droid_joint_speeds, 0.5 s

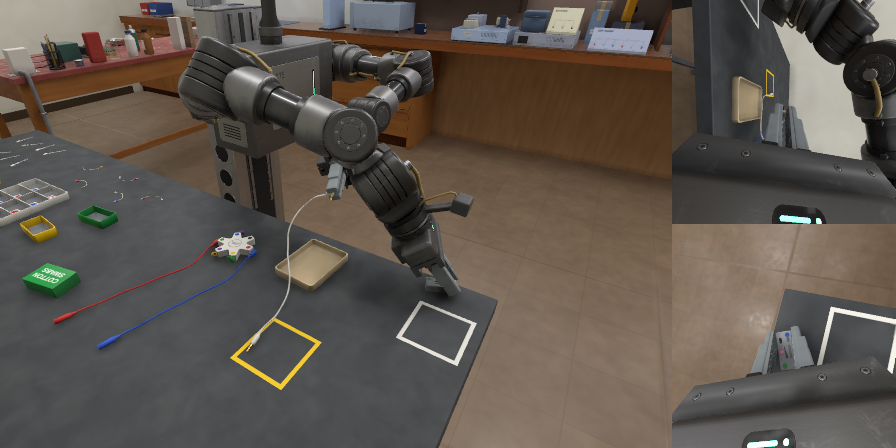R joints -67 147 43 65 -28 24 -70, 765 -354 18, 51 27 -82, 48 -88 0, 21. L joints 95 -14 -103 83 -4 -34 -1, 523 -346 107, 47 -87 -18, -16 -29 94, 7. Torso joints 559. Camera 900 -854 440, -50 68 -54, 81 59 0

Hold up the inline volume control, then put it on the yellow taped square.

[0.25, -0.09, 0.03, 0.27, -0.30, -0.14, 0.44, 1.00, 0.00, 0.00, 0.00, 0.00, 0.00, 0.00, 0.00, 1.00, 0.000]
